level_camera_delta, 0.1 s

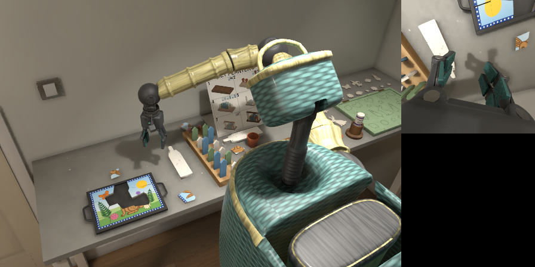R -196 925 1086, 0 100 0, -98 0 17, 64. Base. Camera 1057, 0 63 78, 100 1 0

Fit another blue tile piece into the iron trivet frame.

R525484553500511499500 B500500500
